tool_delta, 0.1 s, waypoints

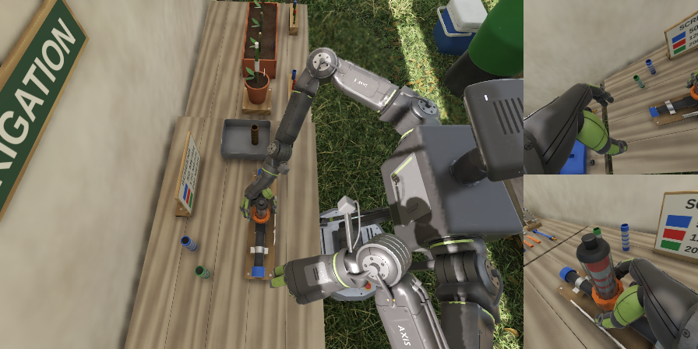R 7 887 282, 20 71 -68, -96 1 -28, 70, tips 15 4 124, 24 89 125, 7 90 125, -10 40 66, -22 39 60. L 85 620 60, 0 100 0, 98 0 18, 75, tips 15 -2 124, 24 -92 126, 6 -92 126, -10 -40 66, -21 -39 59. Base. Camera 983, 1 90 44, 100 -1 0

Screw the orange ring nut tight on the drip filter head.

R501503497554500444500t500500500i500502500m500500500r500500500l500500500 L499500500500500500501t500500500i500500500r500500500l500500500 B500500500
